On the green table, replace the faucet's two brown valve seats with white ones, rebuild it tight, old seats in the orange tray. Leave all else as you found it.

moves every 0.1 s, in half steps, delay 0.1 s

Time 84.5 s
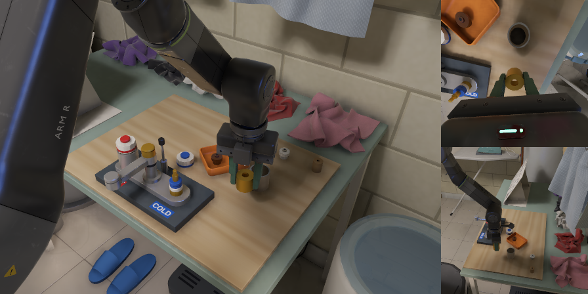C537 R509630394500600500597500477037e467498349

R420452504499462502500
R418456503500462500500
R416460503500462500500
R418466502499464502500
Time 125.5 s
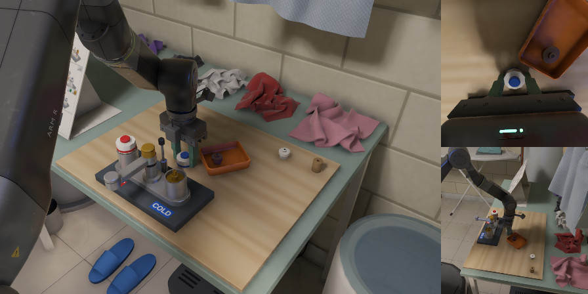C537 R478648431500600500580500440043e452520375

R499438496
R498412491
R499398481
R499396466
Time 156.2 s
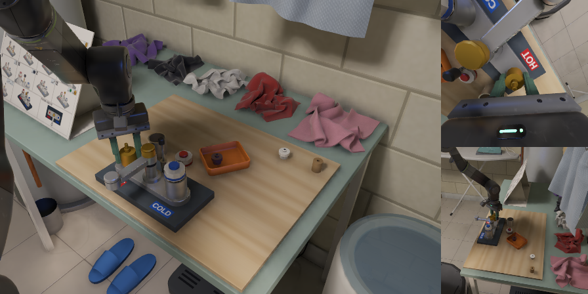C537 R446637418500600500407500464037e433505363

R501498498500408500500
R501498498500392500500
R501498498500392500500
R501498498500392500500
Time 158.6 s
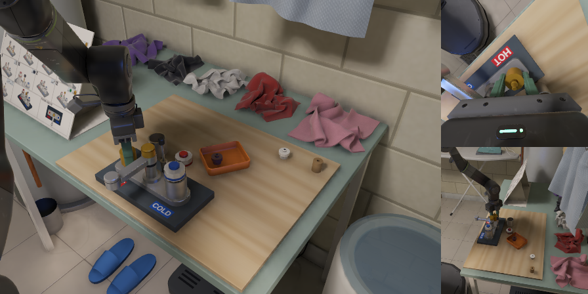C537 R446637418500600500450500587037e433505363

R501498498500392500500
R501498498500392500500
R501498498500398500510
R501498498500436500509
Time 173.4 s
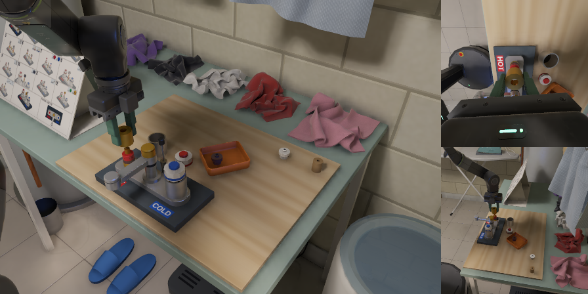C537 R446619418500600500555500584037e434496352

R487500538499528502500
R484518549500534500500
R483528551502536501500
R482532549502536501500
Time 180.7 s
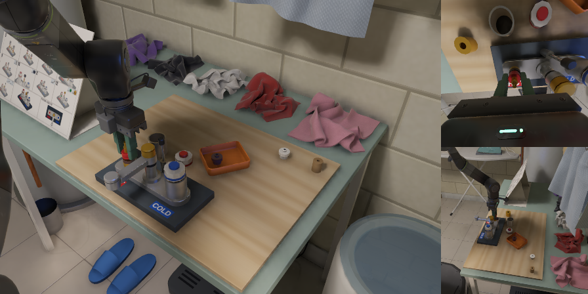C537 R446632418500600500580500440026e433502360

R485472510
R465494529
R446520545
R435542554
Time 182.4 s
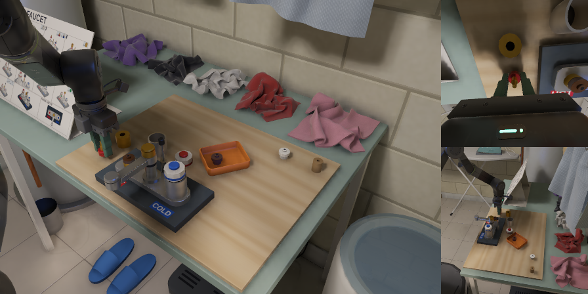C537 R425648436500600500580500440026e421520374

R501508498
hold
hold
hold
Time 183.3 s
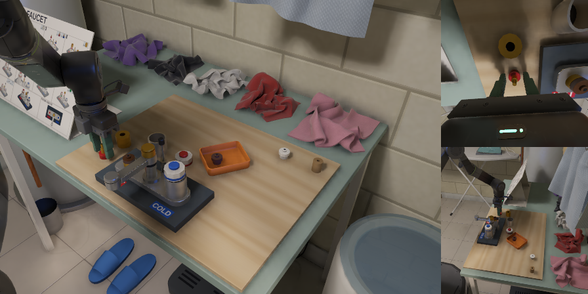C537 R425645436501600500579500439037e421517372

R531434471
R550444456500500500500
R564462445
R566478444
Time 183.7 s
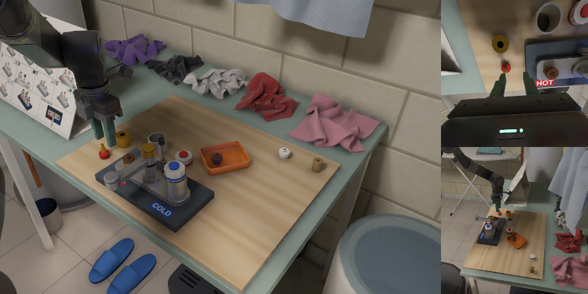C537 R433632429500600500579500439043e427506364

R560488451
R547494459
R531500471
R518506482
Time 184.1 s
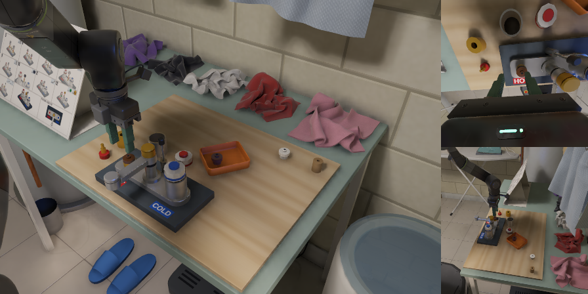C537 R445630419500600500579500439044e433502360

hold
hold
R502498499
hold
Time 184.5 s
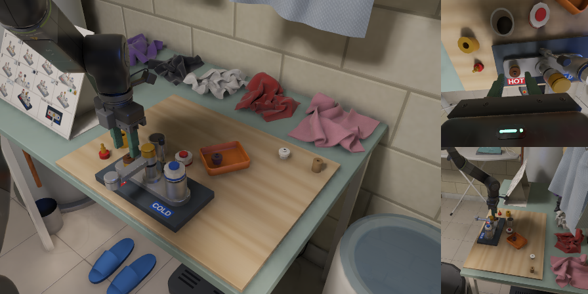C537 R446631418500600500579500439044e433502360

hold
hold
R501506498
R501514498
R501522498
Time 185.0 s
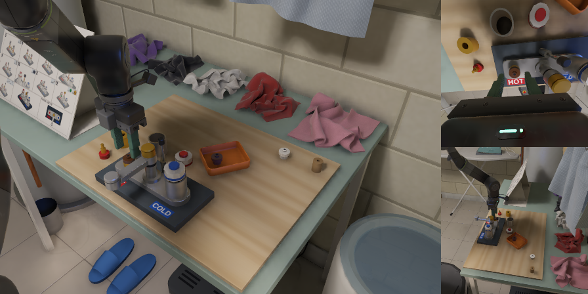C537 R446633418500600500579500439044e433502361

R501524498
R501520498
R501512498
R501506498
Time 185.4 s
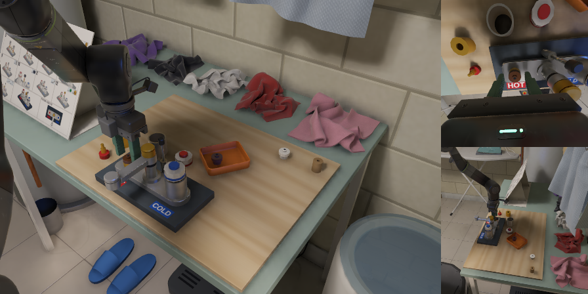C537 R446637418500600500579500439044e433505363

hold
hold
R501498498500500500477
hold
hold
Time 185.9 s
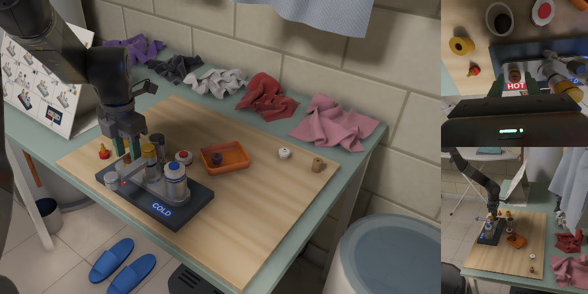C537 R446637418500600500579500439041e433505363

hold
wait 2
R501500498502500501492
hold
hold
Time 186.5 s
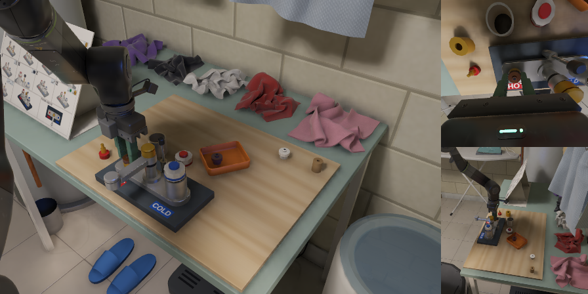C537 R446637418500600500579500439027e433505363

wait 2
R501486498
R502468499
R504440499
R512420501
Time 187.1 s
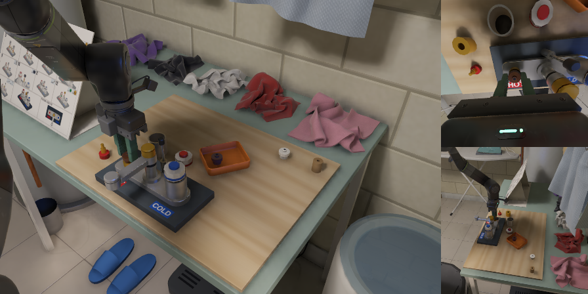C537 R446633418500600500579500439027e434501359

R534418506
R559432513
R583464522
R599494526498500499500
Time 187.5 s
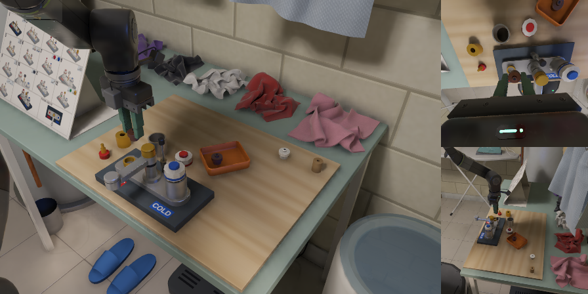C537 R455617421500600501579501439027e440497354

R603518525
R602532523
R600540522
R599542524
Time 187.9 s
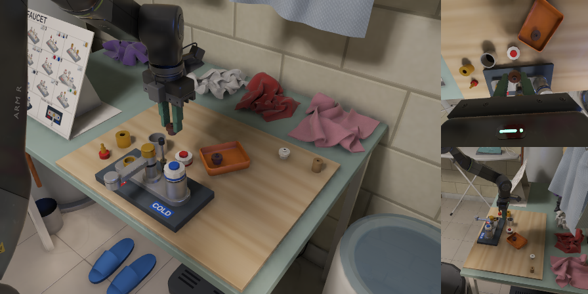C537 R478622426499600499579500439027e452505362

R595542523
R591542522
R578538518
R563532514
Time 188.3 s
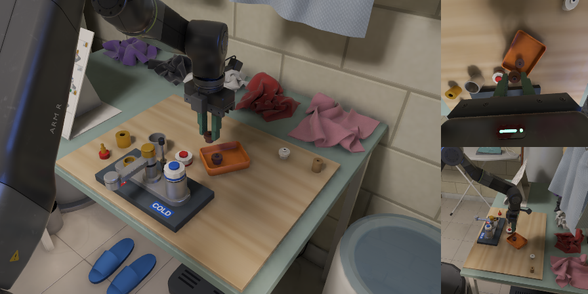C537 R498631432500600499579500439027e463516369

R541524508
R522516502
R508506500
hold
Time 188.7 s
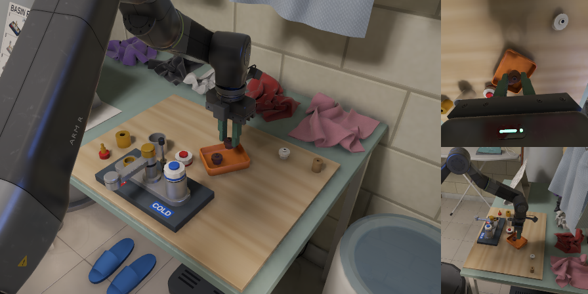C537 R506636434500600500579500439027e467521372

hold
R502510499
R505520497
R505532497
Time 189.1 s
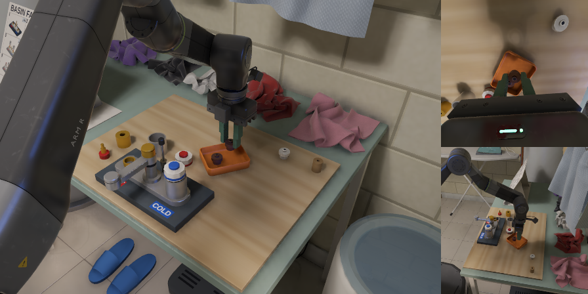C537 R506639434500600500579500439027e468522373

R501534498502500501500
R501530498
R501518498500500500511
R501508498
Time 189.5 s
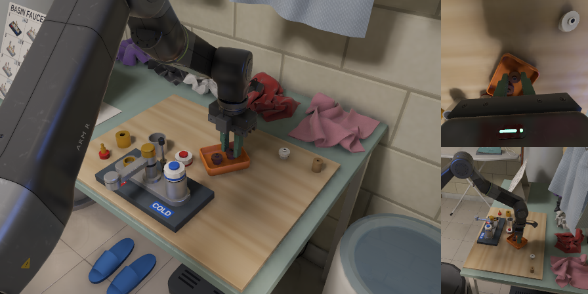C537 R507645434500600500579500439027e469526375

hold
hold
hold
hold
R499484498
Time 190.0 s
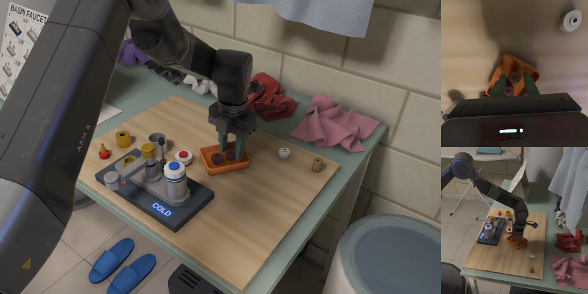C537 R507646434500600500579500439038e469526375

R501470496
R513460498
R529458500500500500506
R559468504
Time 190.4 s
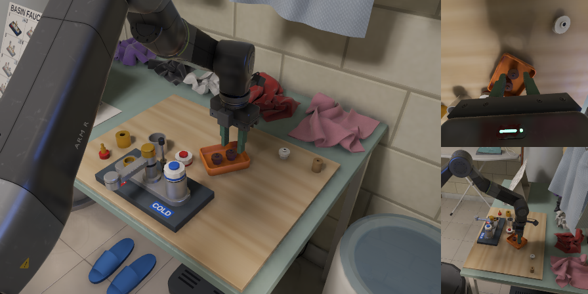C537 R509638434500600500579500439038e469523372

R588486506
R602500508
R601506510
R588510506
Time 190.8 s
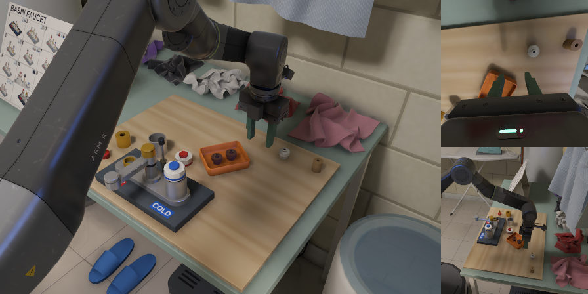C537 R530637437499600500579500439044e481532373

R570512503
R545512503
R525510501
R511504499
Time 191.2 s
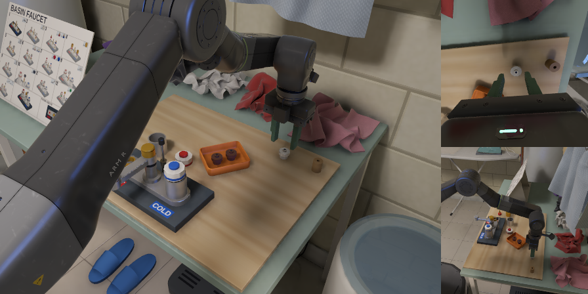C537 R540640438500600500580500439044e487541374

hold
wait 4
R501500498
hold
hold
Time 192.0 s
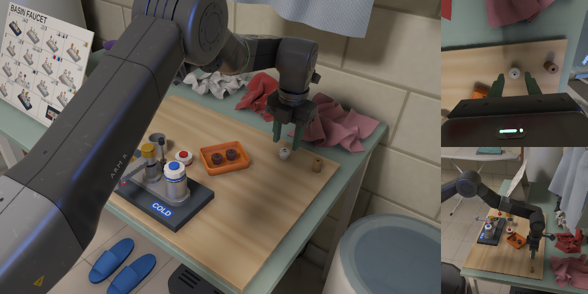C537 R541640438500600500580500439044e487541374

hold
R499504496
R497512495
R497520497
R499524498
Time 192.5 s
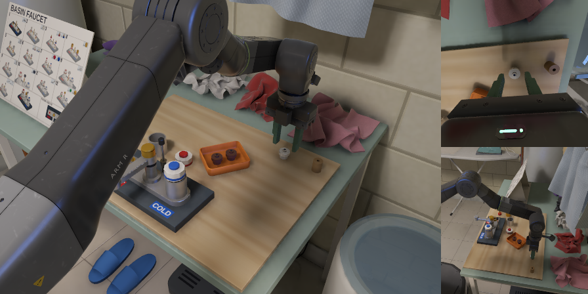C537 R541642437500600500579500439044e487542375

R501520498
R501512498
R501504498
hold
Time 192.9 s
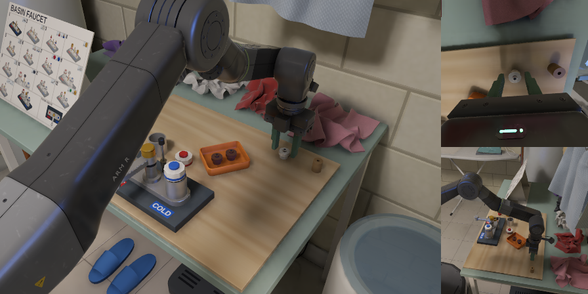C537 R541646437500600500580500439044e487544376

R499498496502500501477
hold
R501498498
hold
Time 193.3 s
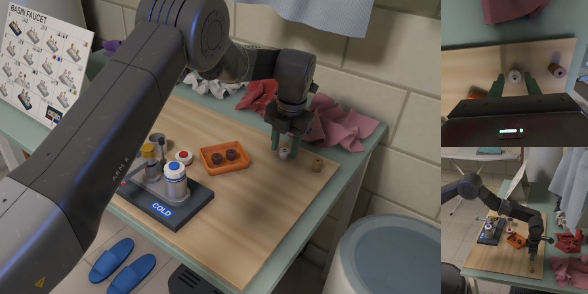C537 R541646437499600500579501439029e487543375

hold
hold
R501498498500500500492
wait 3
R501486498
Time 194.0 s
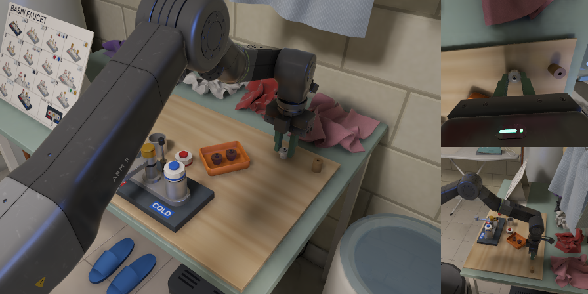C537 R541646437500600500579501439027e487544375

R497472497
R477454491
R454444487
R430444484
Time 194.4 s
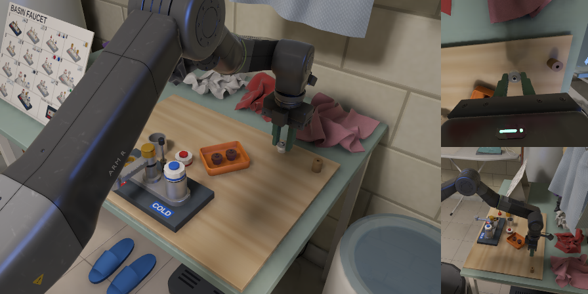C537 R536638436500600501580501439027e484535373

R414450481
R404456479
R400460478
R400462478
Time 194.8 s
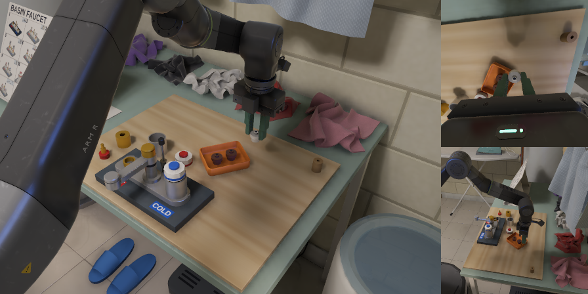C537 R516628432500600501579500439027e471519368

R400464478
R400468478
R400470478
R399470475
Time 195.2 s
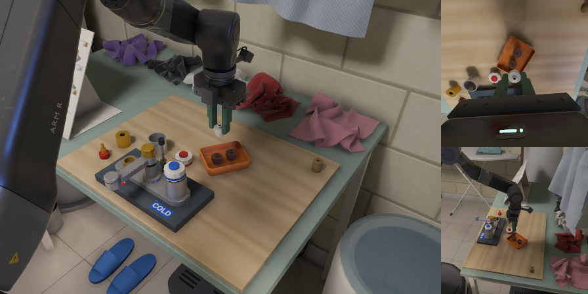C537 R494621428500600500579500439027e459507362

R398472477
R398478477
R396484477
R396492477
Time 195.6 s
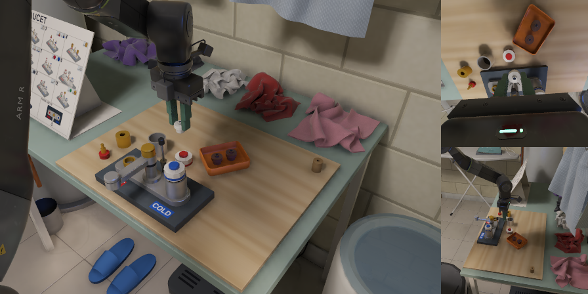C537 R471617423500600500579500439027e446499356

R398504477
R406524479
R416540482
R444554486
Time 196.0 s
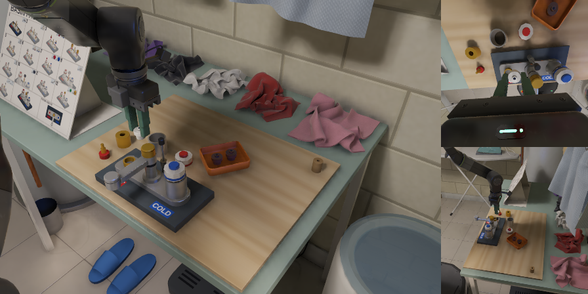C537 R450621419500600500579500439027e436497355

R469556491
R489544495
R497526497
R501512498
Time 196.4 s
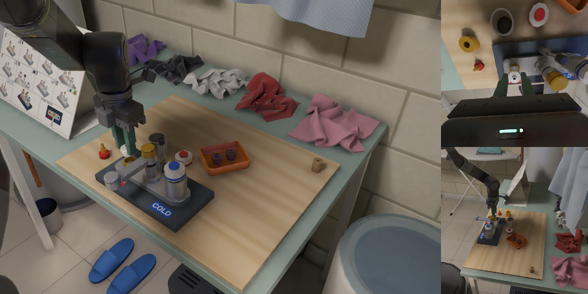C537 R446631418500600500579501439027e433501359

hold
hold
R502506499
R502514499
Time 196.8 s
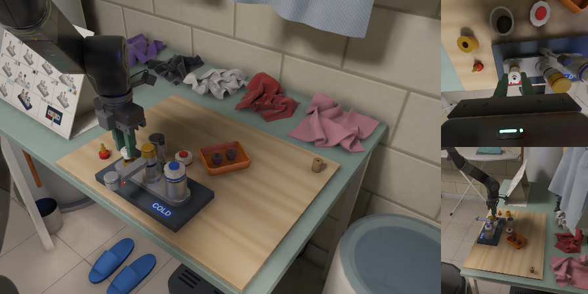C537 R446632418500600500579501439027e433502360

R502516499
R502514499
R501508498
hold
